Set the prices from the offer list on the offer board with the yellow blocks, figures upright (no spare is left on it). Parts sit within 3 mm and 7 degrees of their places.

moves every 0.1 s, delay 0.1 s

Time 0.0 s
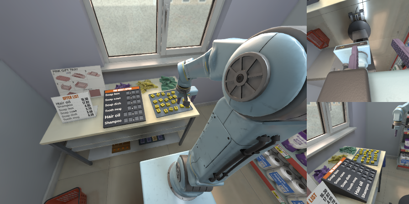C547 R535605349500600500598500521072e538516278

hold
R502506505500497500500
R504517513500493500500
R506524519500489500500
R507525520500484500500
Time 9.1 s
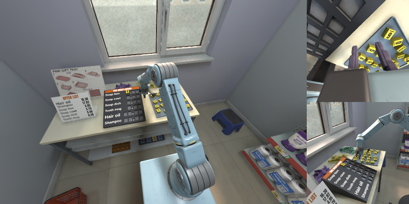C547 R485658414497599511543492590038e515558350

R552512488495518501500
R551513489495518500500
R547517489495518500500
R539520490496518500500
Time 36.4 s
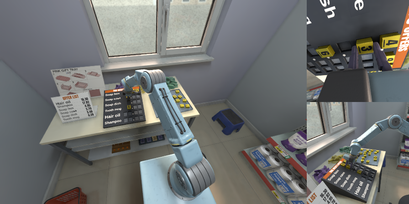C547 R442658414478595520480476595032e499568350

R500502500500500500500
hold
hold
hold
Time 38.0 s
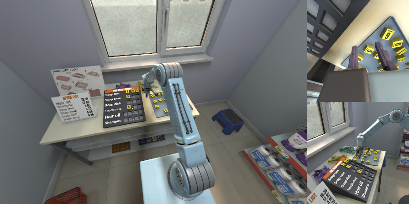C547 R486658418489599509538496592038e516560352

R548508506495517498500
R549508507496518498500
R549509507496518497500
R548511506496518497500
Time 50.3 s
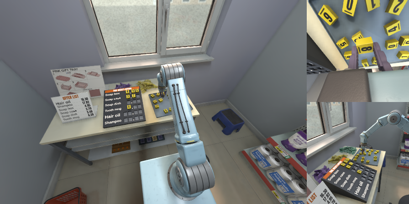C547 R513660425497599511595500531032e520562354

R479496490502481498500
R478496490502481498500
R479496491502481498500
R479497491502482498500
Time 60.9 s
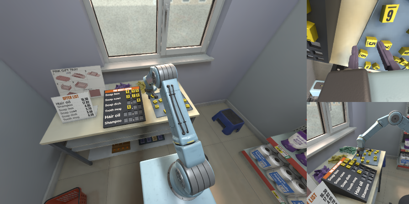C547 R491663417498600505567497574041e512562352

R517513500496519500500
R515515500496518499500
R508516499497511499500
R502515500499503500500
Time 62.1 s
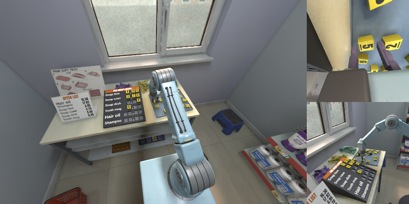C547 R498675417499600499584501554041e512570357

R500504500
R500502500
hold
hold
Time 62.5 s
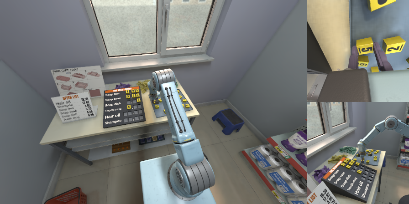C547 R498677417499600499584501554033e512572358

R500487500501496500500
R499474500502491500500
R496465499503487501500
R490467497503483501500
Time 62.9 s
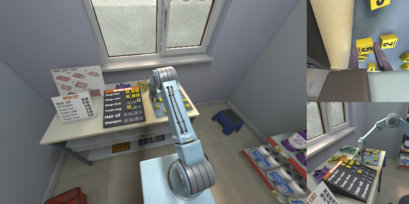C547 R497668417499600502577500563032e514565355

R482470494504481500500
R475475492504481499500
R470482490504482499500
R467487489504482500500
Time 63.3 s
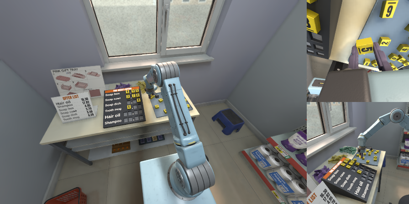C547 R487656413498600508557495582032e512557348

R465492488504481499500
R465495489505481499500
R464497489505482499500
R466497488505482498500
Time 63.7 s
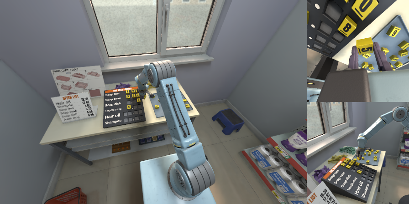C547 R474654409496599513535489593032e507555345

R465498487505481498500
R464499488504481498500
R464500489504482497500
R465501489505482497500
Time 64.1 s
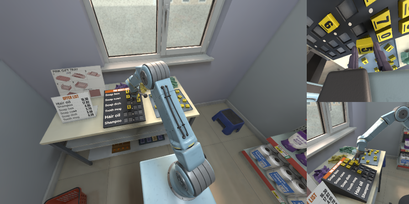C547 R457653403495598519504481598032e498555340

R466505490505482497500
R469509493505483497500
R479513497503489498500
R492513501
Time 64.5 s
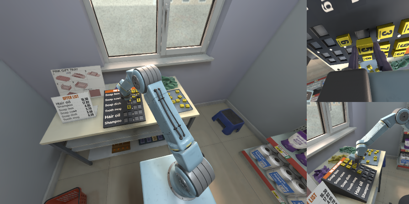C547 R445657400494597524480475595032e491558339

R500509503
hold
hold
hold
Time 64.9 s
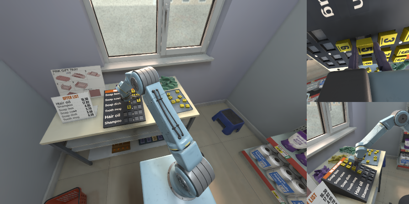C547 R444659400494597524480475595032e491560340

R500506501500501500500
R500511503500502499500
R500512503
R500510502500500500510
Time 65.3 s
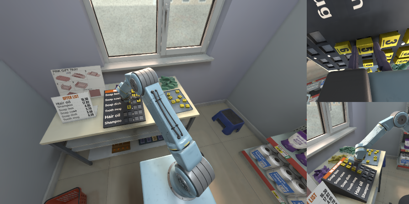C547 R444662401495597524481475595032e490562341

R500505501500500500506
R500502500
hold
hold
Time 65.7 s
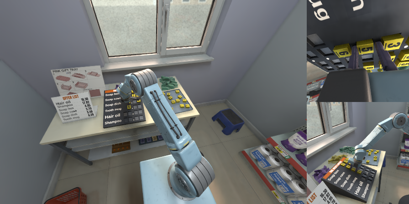C547 R444664402495597524481475595038e489564341

hold
R501489497
R505479495500501500503
R521479500499507502500
R538488508496514503500
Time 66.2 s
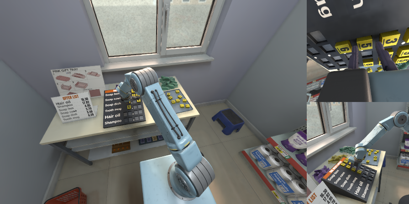C546 R446658400495597524483475595041e492558340

R548495515495517503500
R549499516495517503500
R549502516495517503500
R549503517496517503500
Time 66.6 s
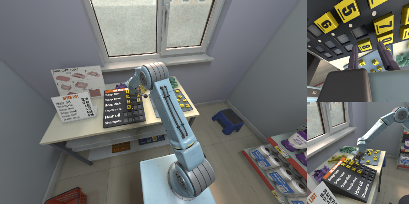C547 R466656406496598519508482598041e505556344

R548504516496517502500
R549504516496517502500e522503511
R549504517496517502500
R550504517496517501500
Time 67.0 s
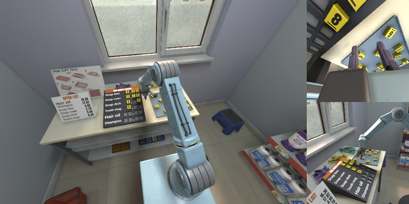C547 R487658414496599514534488593041e515557349

R549504517495517501500
R549503517496517501500
R549504517496517501500
R548505516496517501500
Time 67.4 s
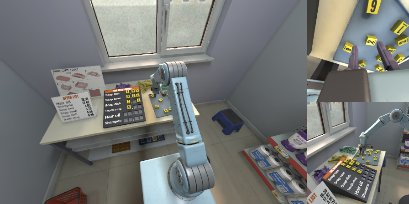C547 R508660421498600508557495582041e525561354

R548506516496517500500
R548509516496517500500
R543516515496517500500
R535523512497516499500
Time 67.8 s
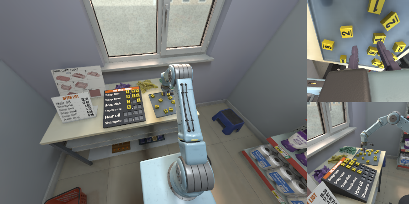C547 R526662428498600503574500568041e532566359

R519522507498510499500
R506517502
R501509500
hold
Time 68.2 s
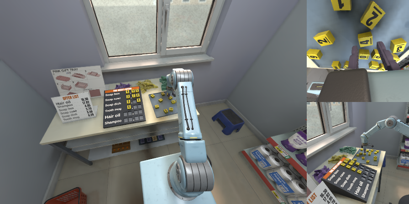C547 R536671431499600499583501555041e536576363

hold
hold
R499506500
R499512500
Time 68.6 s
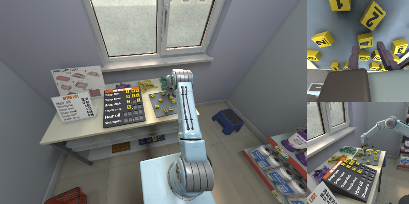C547 R536673431499600500583501555041e536576364

R499513500500499500500
R500508500501499500460
R500504500
R500502500
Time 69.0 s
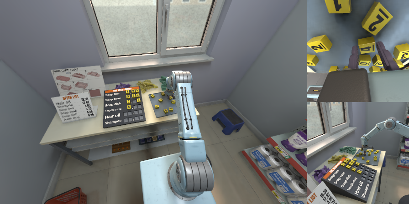C547 R536676431499600500583501556037e536578365

hold
hold
hold
hold
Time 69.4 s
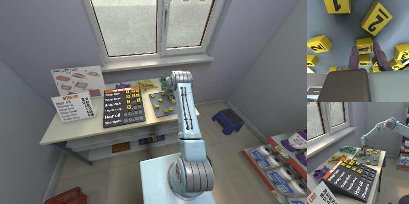C547 R536676431499600500583500556032e536578365

R500488499500504500500
R499475499500509501500
R492470498502514501500
R484476496502517501500
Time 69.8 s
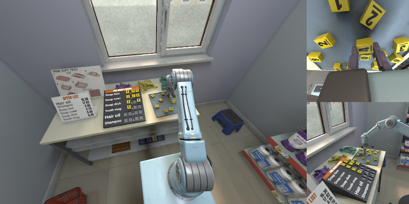C547 R535670431498600501588501548032e536575363

R477482495502519501500
R474486494502520501500
R472490493502519501500
R471492492502518502500
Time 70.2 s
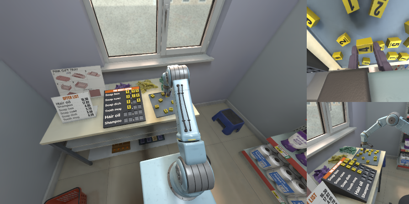C547 R525662428498600505598501521032e528567359

R471494492502519502500
R470494492502519502500
R470494493502519502500
R471495493502519502500
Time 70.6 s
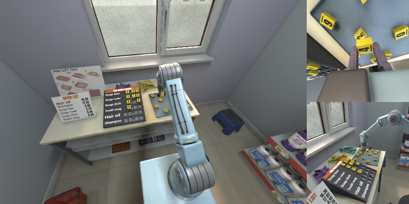C547 R511659424497600508599504489032e516562353

R470495492502519503500
R471495492502519503500
R471495493502518503500
R470495492502518503500
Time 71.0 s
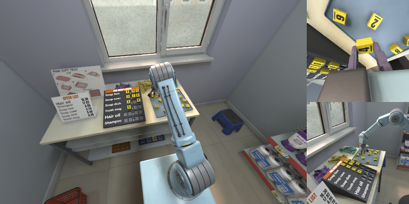C547 R498657421496599512592509462032e506560348

R471495492502519503500
R471495492502519503500
R470495492502519504500
R470495492502519504500
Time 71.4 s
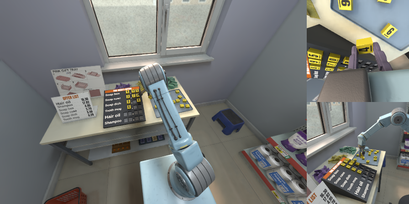C547 R487656418496599516579513441032e498559344

R471495493501518504500
R470496493501518504500
R470496492502519504500e474504484
R469496492502519505500e474505483
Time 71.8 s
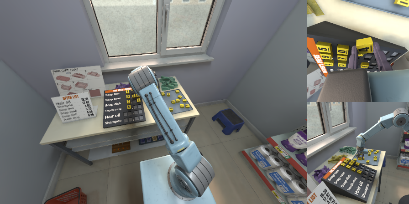C547 R474654414495598519559518421032e489559338

R470497492502518505500
R471499493501518505500
R471502494501518505500
R473506496502517505500
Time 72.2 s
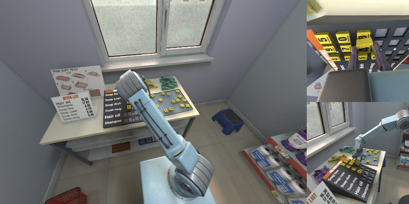C547 R461652411493597522533523408032e478561331

R483510499501511503500
R494512502
R500509503
hold
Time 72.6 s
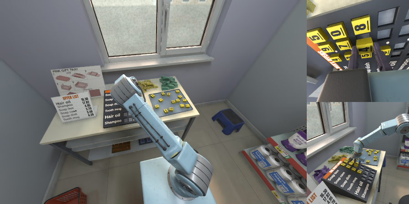C547 R456657411493597524520525405032e472567329

hold
hold
R501506502500500499500
R500511504499500498500
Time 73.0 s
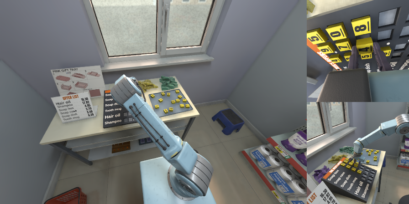C547 R455657411493597524520525405032e472567329

R500513504
R500510503499499500510
R500505502500499500506
hold
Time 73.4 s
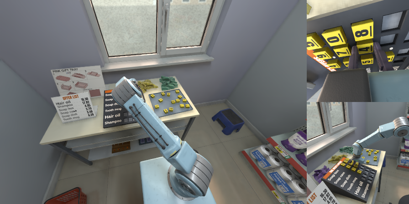C547 R456662412495597523521523405038e472571332

hold
hold
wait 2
R500489498
R504479497500500500503
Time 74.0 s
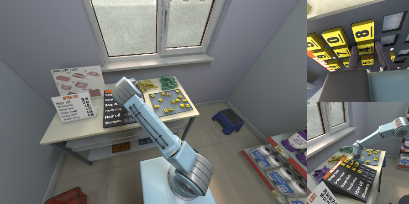C547 R456662412495597523521524405038e472570331

R521480501499498499500
R539488507497495498500
R549497512497494498500
R550502513497494499500
